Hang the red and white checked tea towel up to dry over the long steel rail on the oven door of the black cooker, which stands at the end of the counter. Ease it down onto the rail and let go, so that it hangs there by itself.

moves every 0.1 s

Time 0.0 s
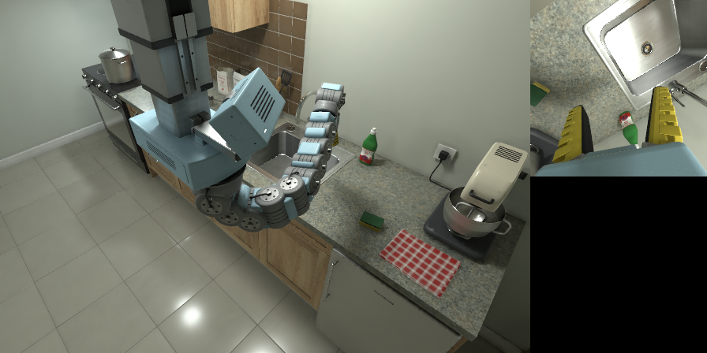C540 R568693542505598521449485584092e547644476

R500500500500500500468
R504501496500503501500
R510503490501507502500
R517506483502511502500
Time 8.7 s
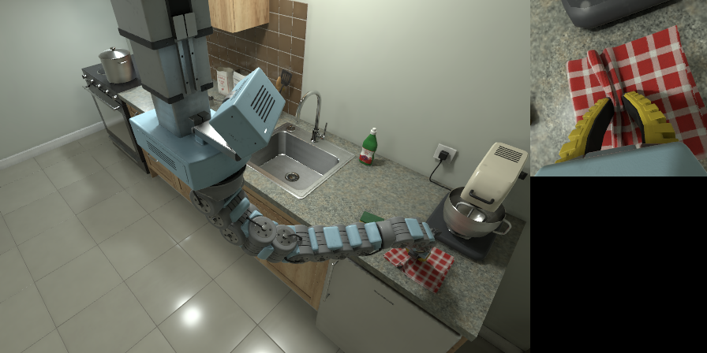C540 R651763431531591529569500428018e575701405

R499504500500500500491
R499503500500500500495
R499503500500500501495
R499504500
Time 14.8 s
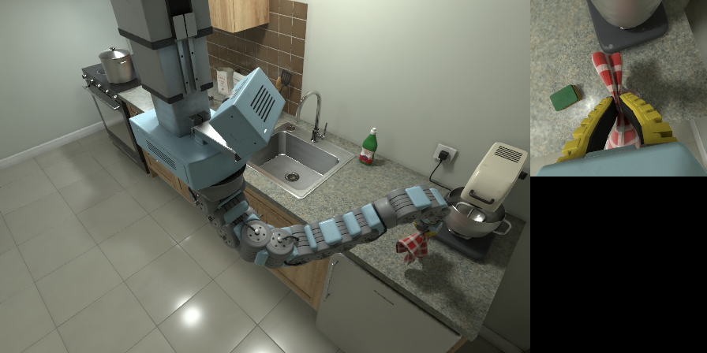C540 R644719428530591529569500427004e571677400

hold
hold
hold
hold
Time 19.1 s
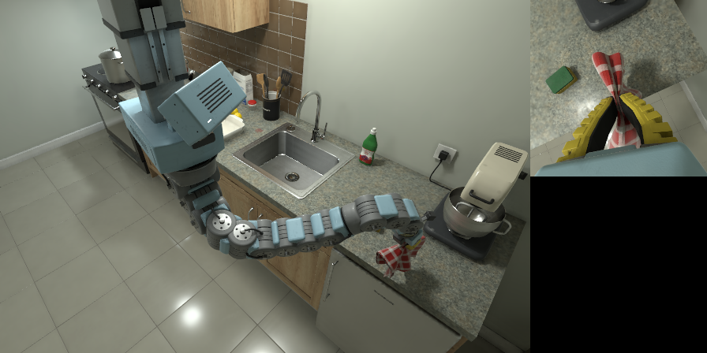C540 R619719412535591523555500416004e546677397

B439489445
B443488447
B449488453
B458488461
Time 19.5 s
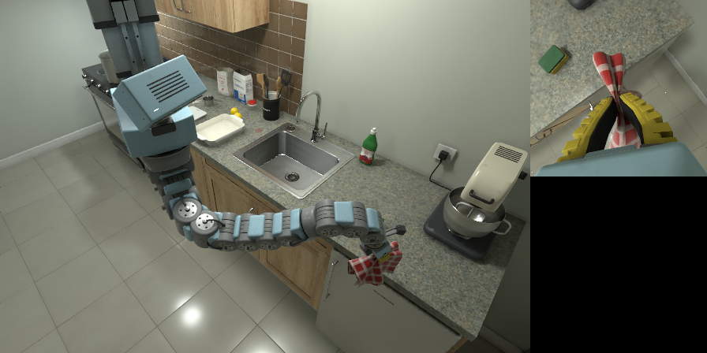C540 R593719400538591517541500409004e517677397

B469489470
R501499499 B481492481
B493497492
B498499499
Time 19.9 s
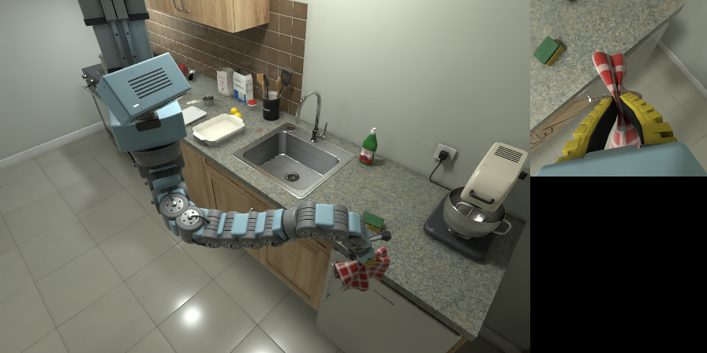C540 R583719396539591515537500407004e505677397

B496498501
B490496501
B486494500
B482493500
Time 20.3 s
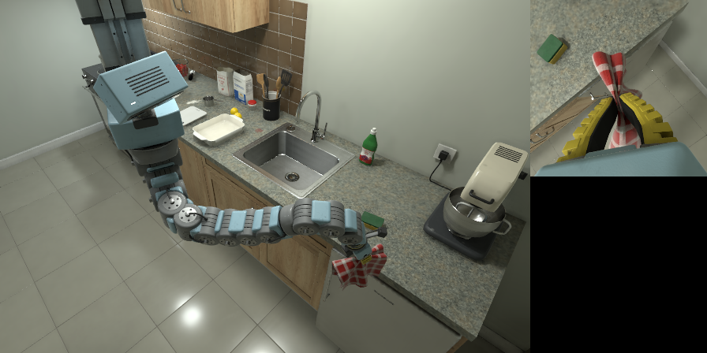C540 R580719399539591515537500407004e502677400

B477491500
B474489500
B470488500
B467487500
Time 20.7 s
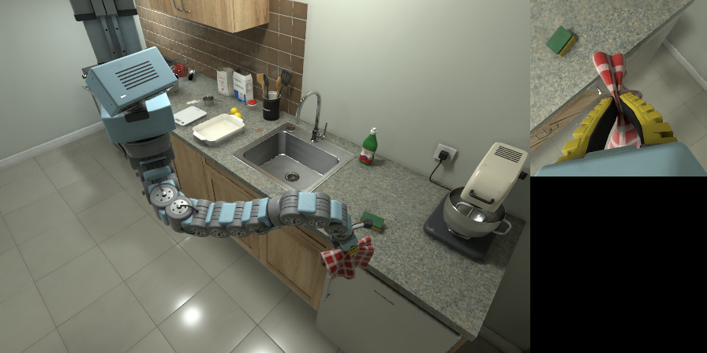C540 R571719409539591515537500407004e494677408

B464485500
B460483500
B457482500
B454481500
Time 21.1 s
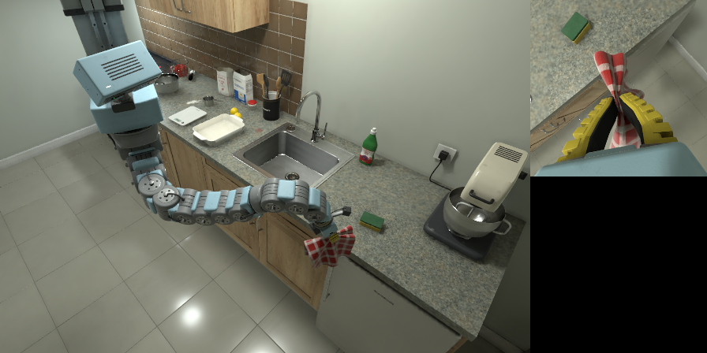C540 R556719422539591515537500407004e480677421

B451480500
B448479500
B446478500
B444477500
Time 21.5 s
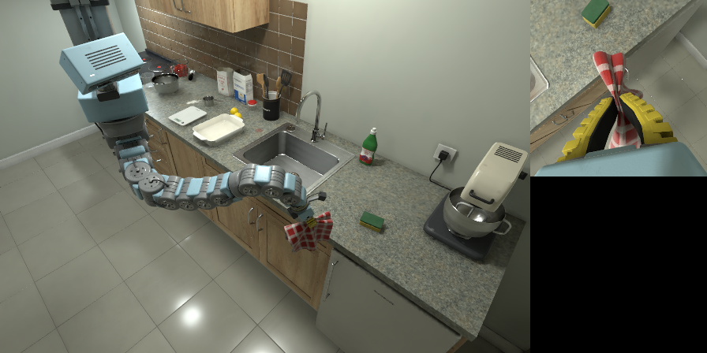C540 R538719440539591515537500407004e462677439

B441476500
B439475501
B437474501
B436474500
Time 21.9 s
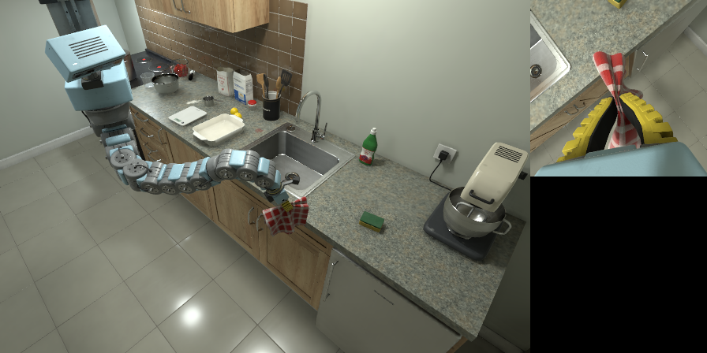C540 R517719461539591515537500407004e442677459

B434473500
B433473500
B433473500
B432472500
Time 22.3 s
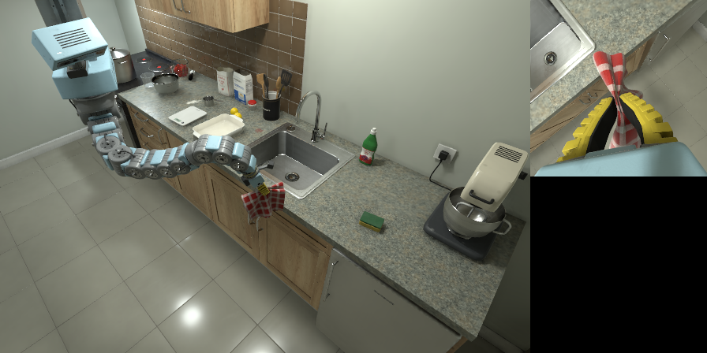C540 R494719483539591515537500407004e419677481

B432472500
B431472500
B431472501
B432472501
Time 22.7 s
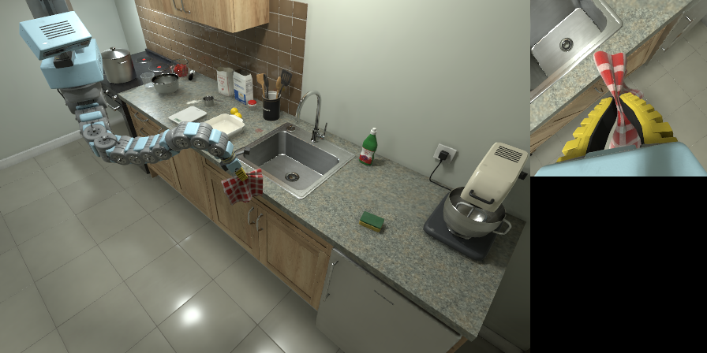C540 R471719507539591515537500407004e395677504

B433472500
B433473500
B434474500
B435473500
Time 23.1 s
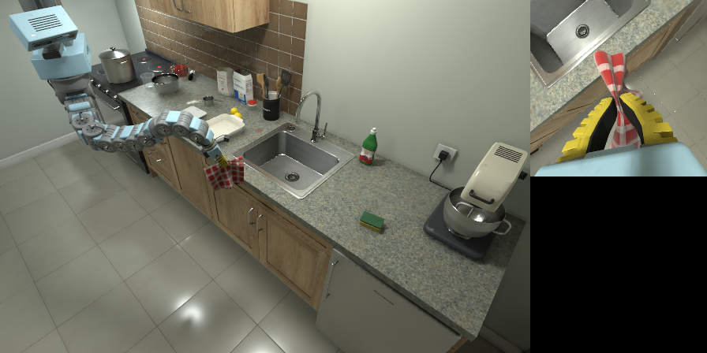C540 R448719529539591515537500407004e372677527

B437474500
B438475500
B441476501
B443477500
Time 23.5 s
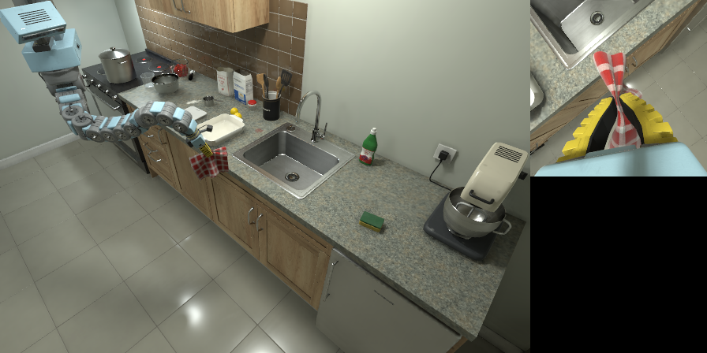C540 R427719549539591515537500407004e351677547

B445478500
B447478500
B450479500
B453481500
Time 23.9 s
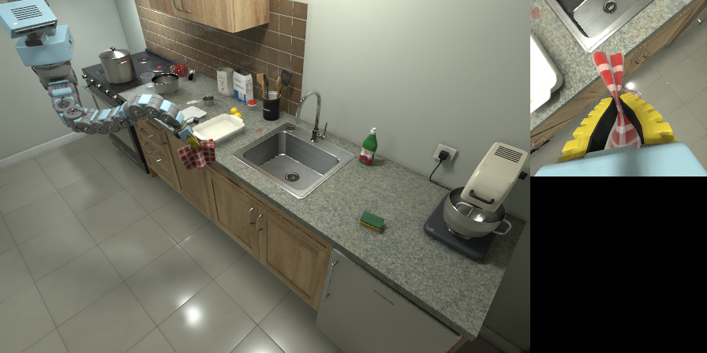C540 R409719566539591515537500407004e333677565

B456483501
B460484501
B463485500
B466486500
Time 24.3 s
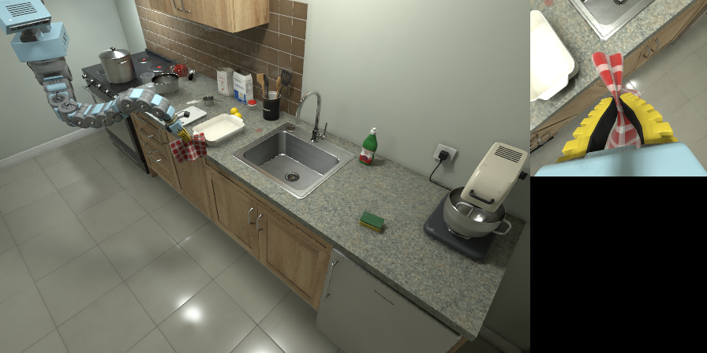C540 R396719580539591515537500407004e319677579

B470487500
B473490500
B477492500
B481492500
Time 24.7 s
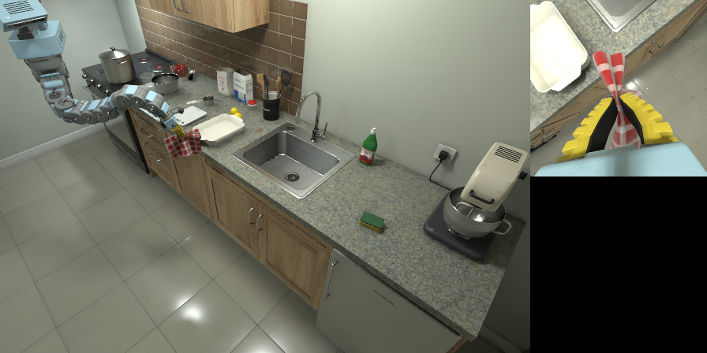C540 R387719588539591515537500407004e309677588

B485493500
B489495500
B494498500
B497499500
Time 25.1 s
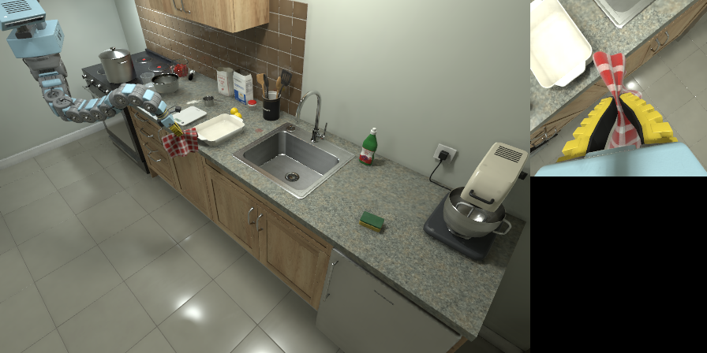C540 R384719591539591515537500407004e305677592

B498499500
B495498500
B491496500
B486494500
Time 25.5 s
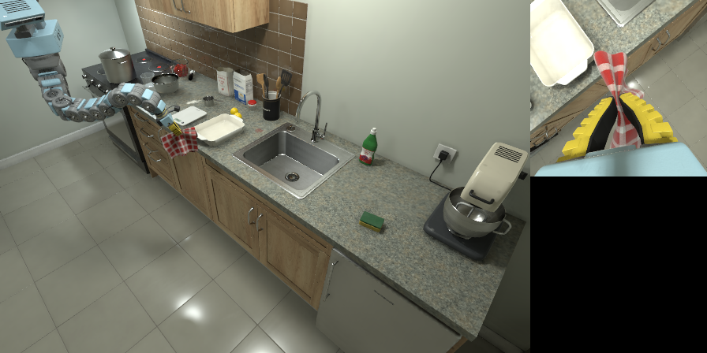C540 R381719593539591515537500407004e304677593

B482493500
B478492500
B475490500
B471488500
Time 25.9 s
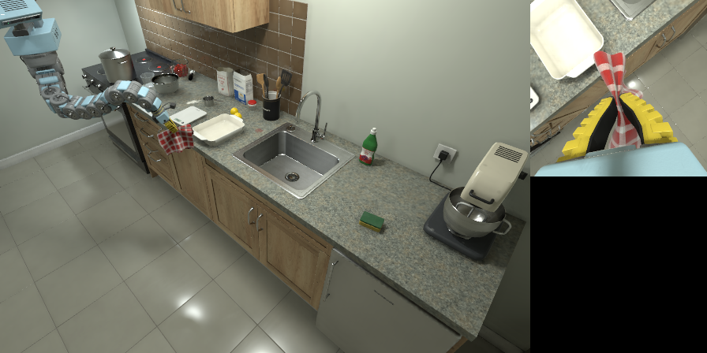C540 R374719601539591515537500407004e297677600

B467487500
B464485500
B461484500
B457483500
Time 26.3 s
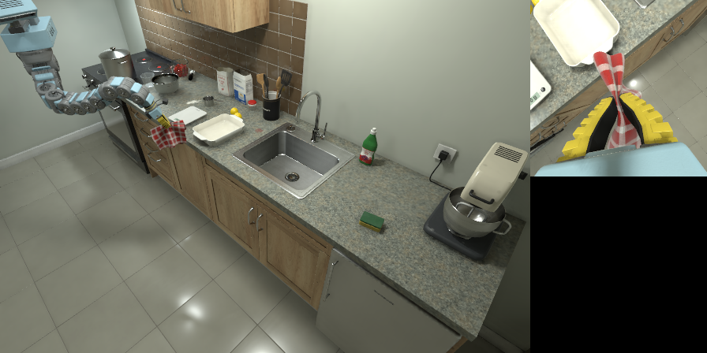C540 R361719613539591515537500407004e284677612

B454481500
B451480499
B448480499
B446478500
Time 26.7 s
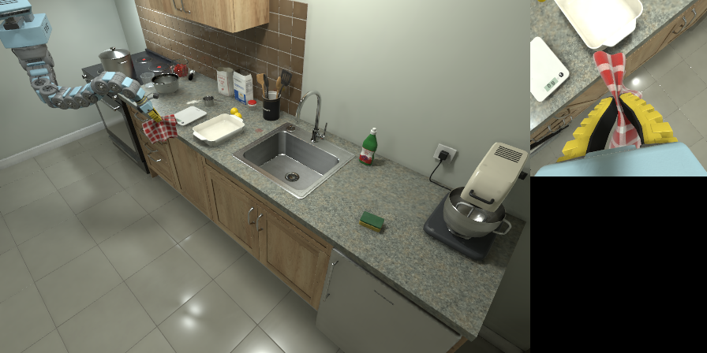C540 R344719630539591515537500407004e268677628

B444476500
B441476500
B439476500
B437475500
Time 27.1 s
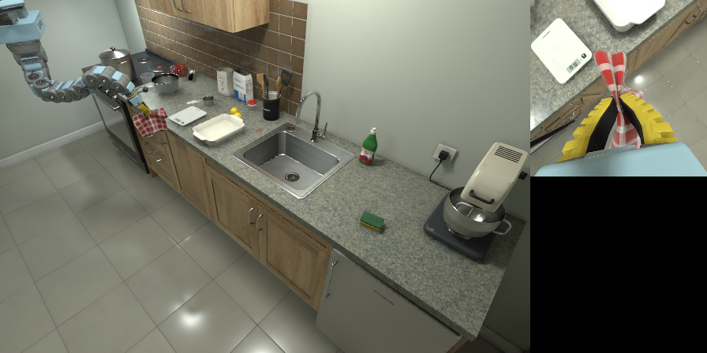C540 R323719650539591515537500407004e247677648

B436474500
B435473500
B433473500
B432473500
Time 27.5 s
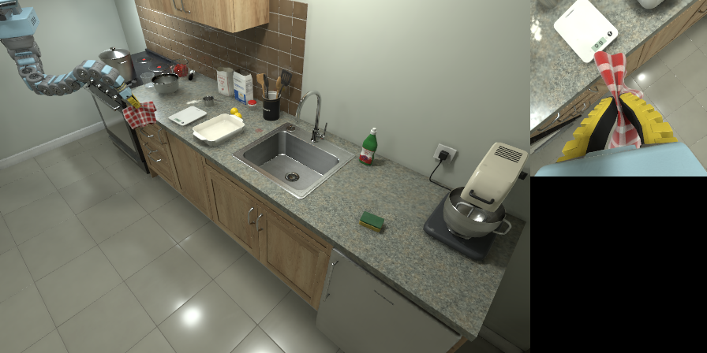C540 R301719672539591515537500407004e225677669

B432472500
B432472500
B432473500
B431472500
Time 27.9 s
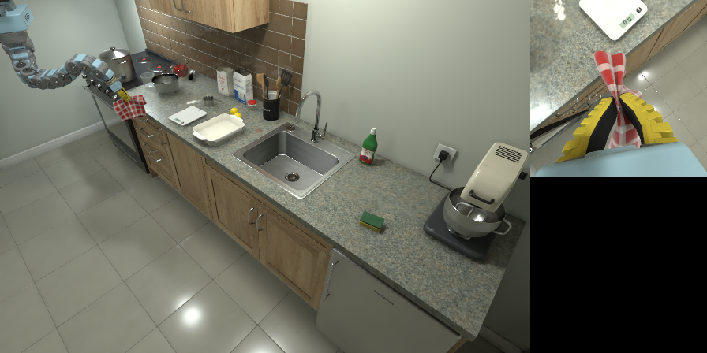C540 R277719694539591515537500407004e202677692

B431472499
B432473499
B433473500
B434473500
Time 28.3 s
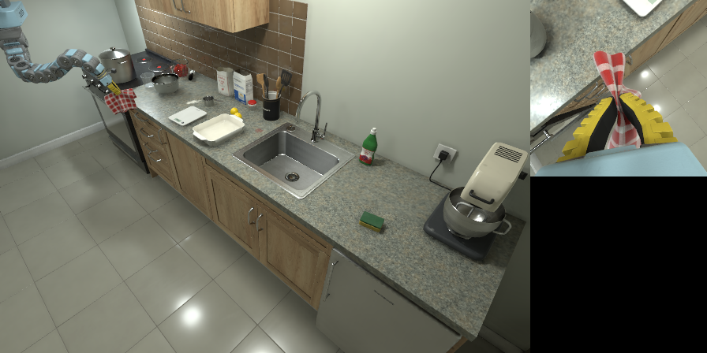C540 R253719717539591515537500407004e178677715

B436473500
B437474500
B438475500
B440476500
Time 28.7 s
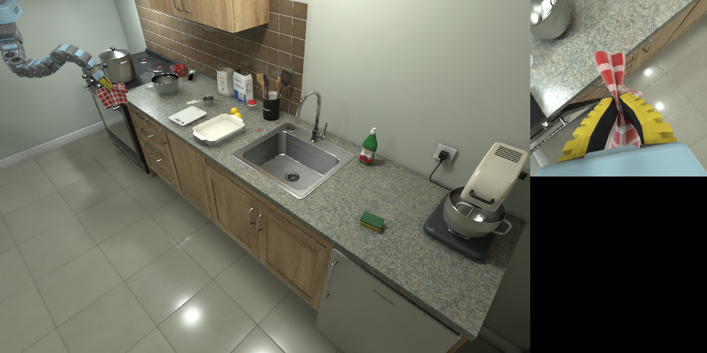C540 R232719738539591515537500407004e156677736

B442477500
B445477500
B448478500
B450480500
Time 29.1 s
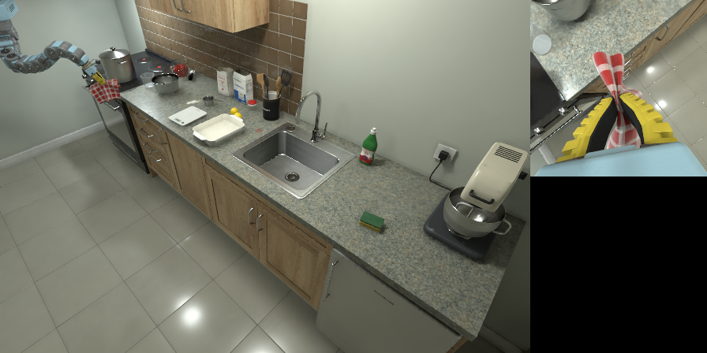C540 R213719756539591515537500407004e137677754

B453481500
B456482500
B459483499
B462484500
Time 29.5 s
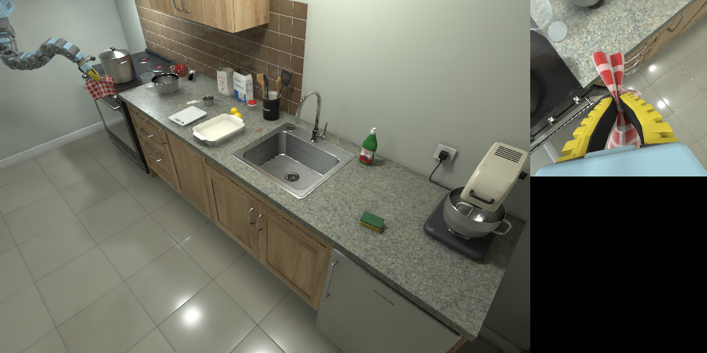C540 R198719770539591515537500407004e121677769

B466486500
B469488500
B473489500
B477490500
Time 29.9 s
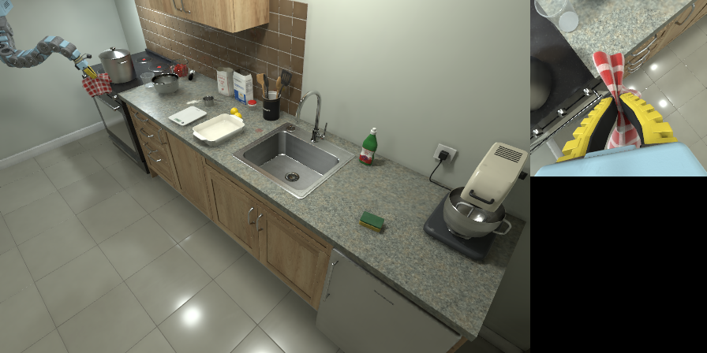C540 R188719780539591515537500407004e111677780

B481493500
B485494500
B489495500
hold
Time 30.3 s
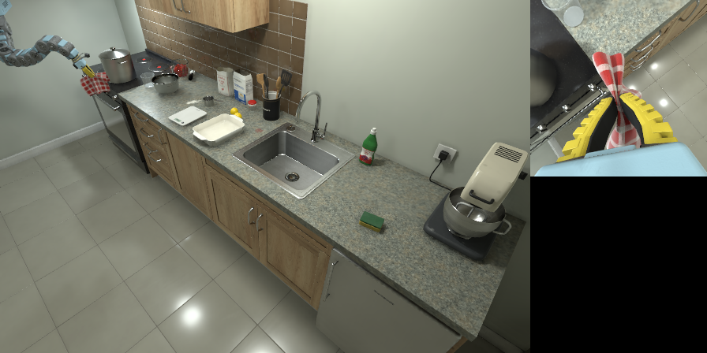C540 R183719784539591515537500407004e105677785

hold
hold
hold
hold
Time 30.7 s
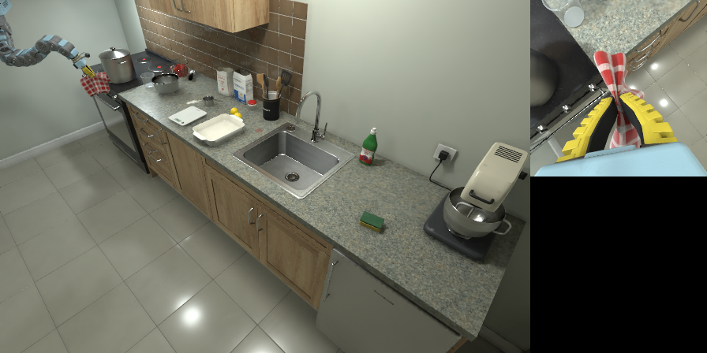C540 R184719784539591515537500407004e105677785

hold
hold
hold
hold
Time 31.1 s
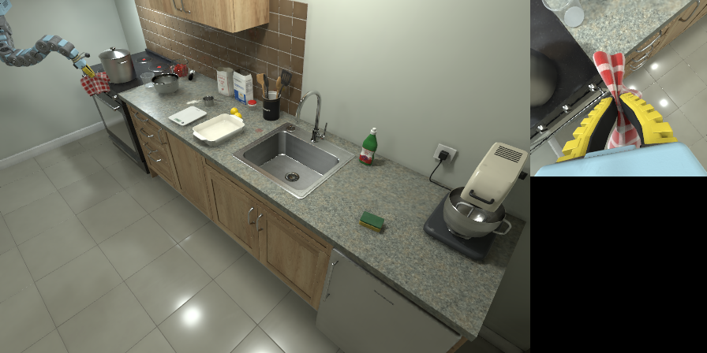C540 R184719784539591515537500407004e105677785

hold
hold
hold
hold
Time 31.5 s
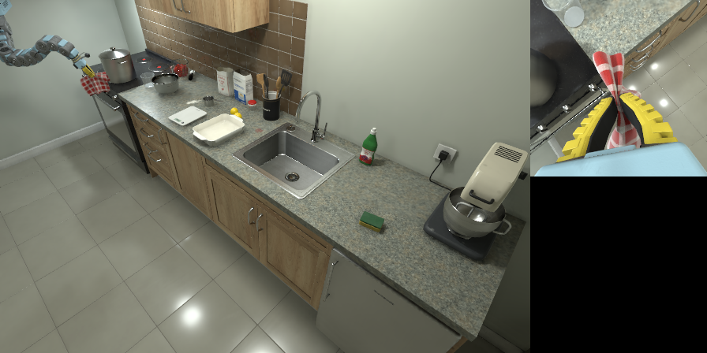C540 R184719784539591515537500407004e105677785

hold
hold
hold
hold
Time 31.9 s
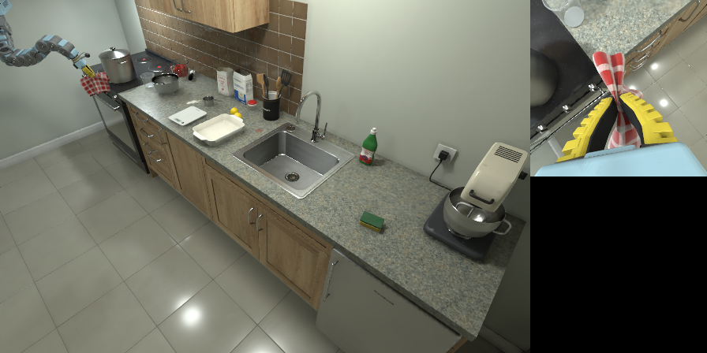C540 R184719784539591515537500407004e105677785

hold
hold
hold
hold
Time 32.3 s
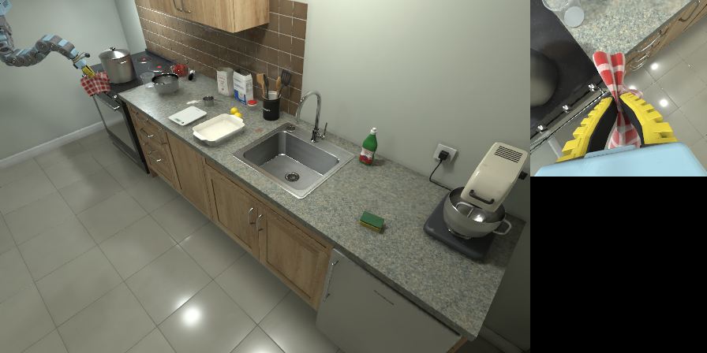C540 R184719784539591515537500407004e105677785

hold
hold
hold
hold
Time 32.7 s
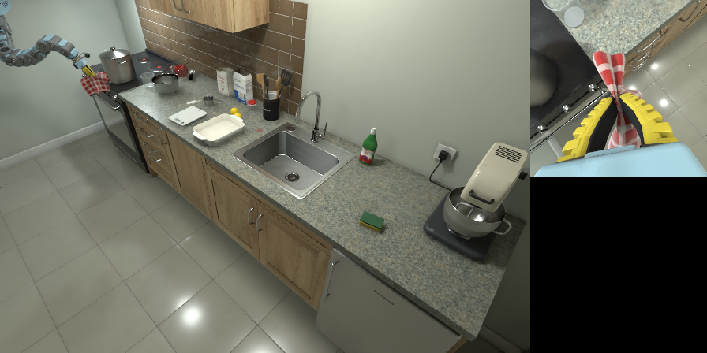C540 R184719784539591515537500407004e105677785

hold
hold
hold
hold
hold
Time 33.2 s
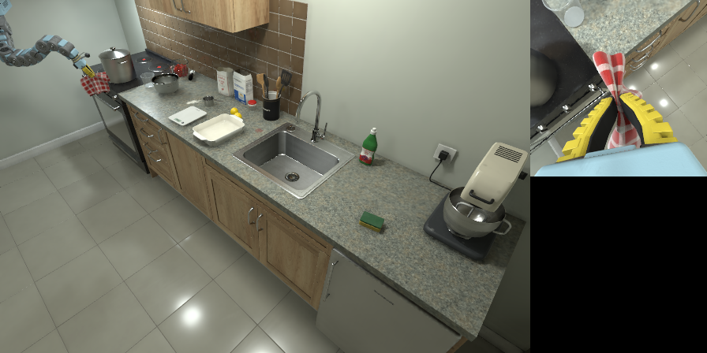C540 R184719784539591515537500407004e105677785

hold
hold
hold
hold
R494506505501504501500
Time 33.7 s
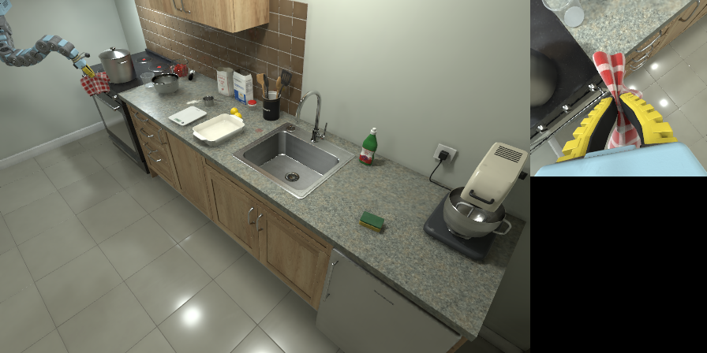C540 R184719784539591515537500407004e105677785

R487512511502508501500
R485514513502508501500
R487512511502508501500e493517527
R488511510502508501500e499521536
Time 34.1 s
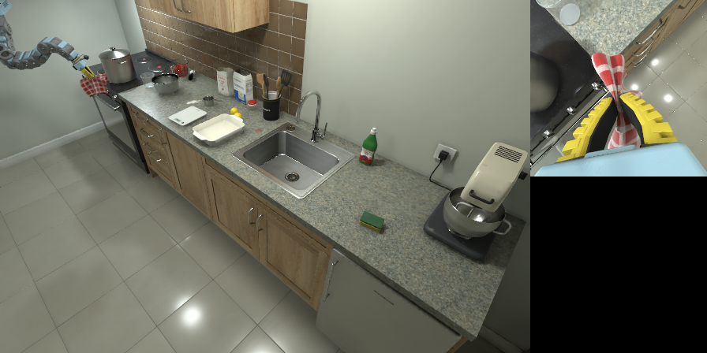C540 R178724789540591513526503404004e101685795

R487513512502508501500e503521541
R485516514502510502500e503520548
R481520518503512503500e501520553
R478523521503513503500e498518554
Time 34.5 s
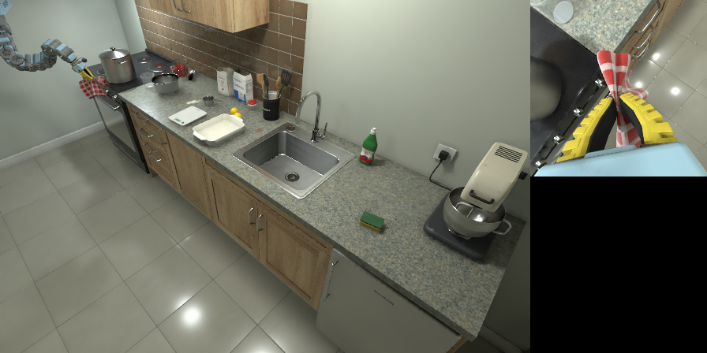C540 R171730795541590513511509401004e101694816

R476525523503514503500e494516554
R474527525503516504500e489515554
R472527526504517504500
R472527525504517504500
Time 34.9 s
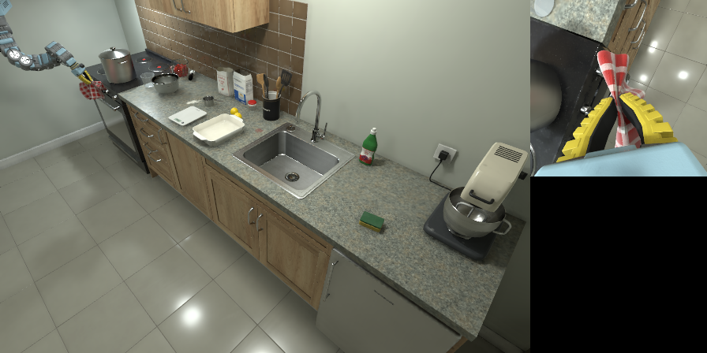C540 R159742806540591509488516402004e096701839

R474525523503516503500
R475526524503515503500
R474525524504516504500e483531529
R473525525504516503500e480533528
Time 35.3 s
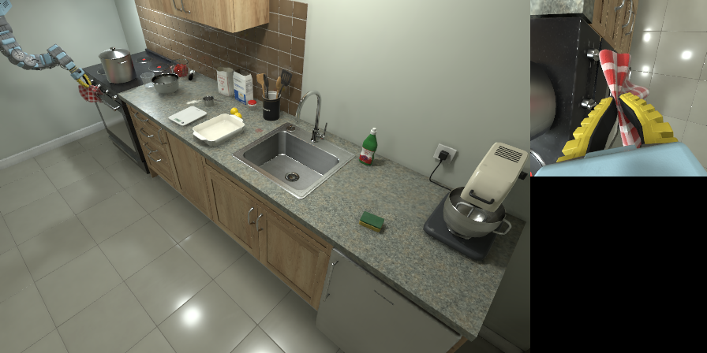C540 R147753816538592506464521409004e088709854

R473525526504517503500e474522532
R473526527504517503500e474515531
R475524524504515503500e472518526
R476523522503514502500e473518522
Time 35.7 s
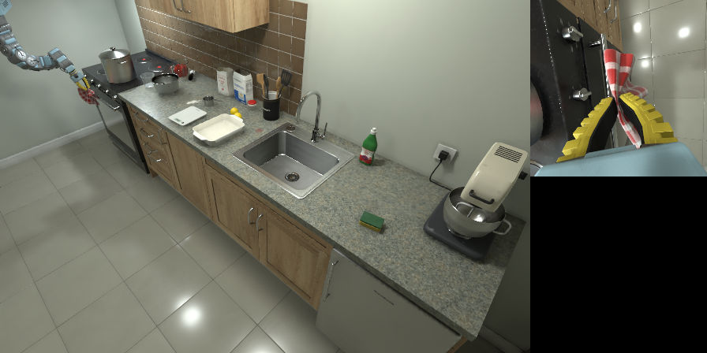C540 R135765827536593503442525422004e076718867

R483517516502511502500
R489511511502508502500
R495505505
hold
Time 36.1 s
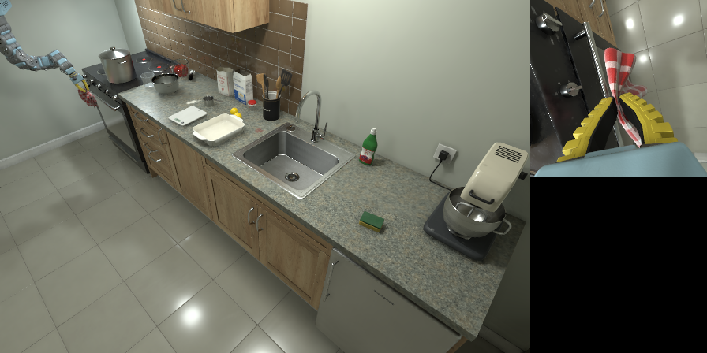C540 R129770832535594501433526431004e070721873

hold
hold
hold
hold
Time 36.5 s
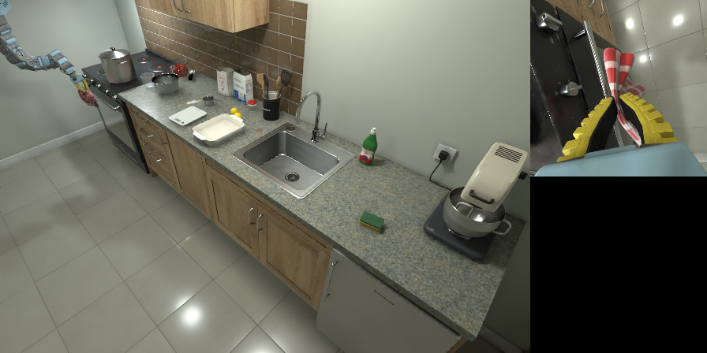C540 R129770832535594501433526431004e070721873

hold
hold
hold
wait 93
R504502510501502498500e495505504
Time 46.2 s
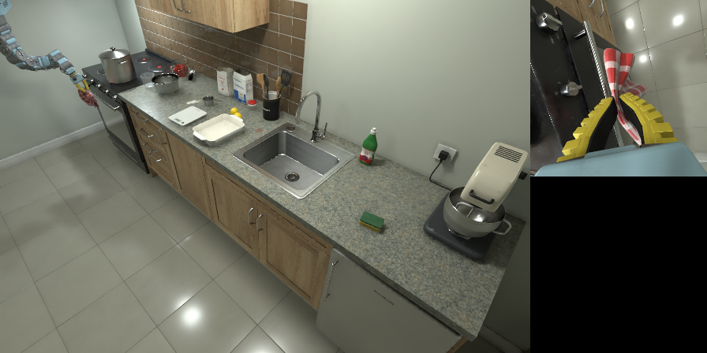C540 R129770832535594501433526431004e070721873

R509506519502504497500e492510507
R512508524503505497500e492510508
R514506525503504496500e493510507
R514504524503503497500e494507507
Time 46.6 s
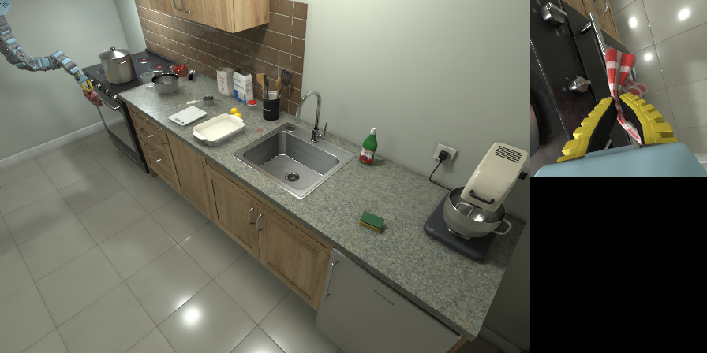C540 R135773841539592503430531436004e067725876

R513503522503503497500e497507505
R513502519502503497500e498507504
R512502518501503498500e500506504
R512503517502502498500e501502504
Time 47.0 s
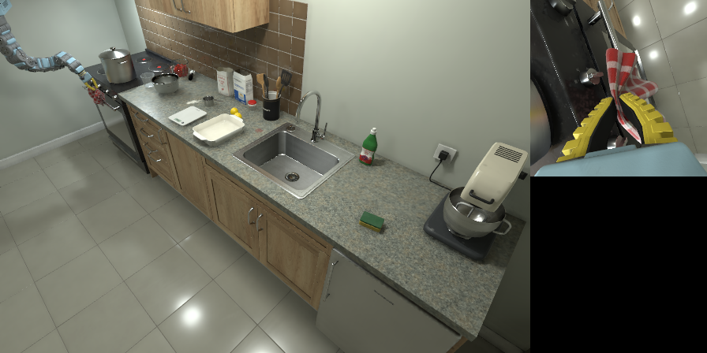C540 R140774850542591503428535440004e066728878

R511505515502502498500
R507509509e498507500
R503513504e496515495
R500515501e496514495
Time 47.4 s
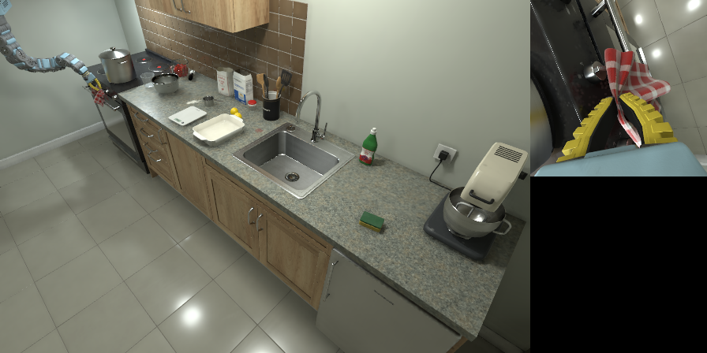C540 R144778855543590504428537442004e066731878

R500515501
R500515501
R500515500
R500514500
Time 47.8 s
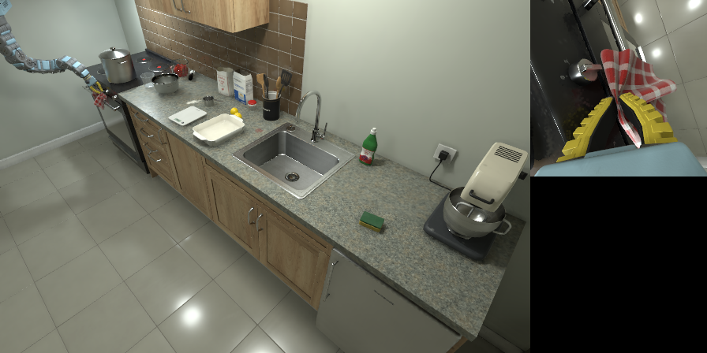C540 R144784855543590504428537442004e065735876

R501514500
R501513500
R500511500
R500506501
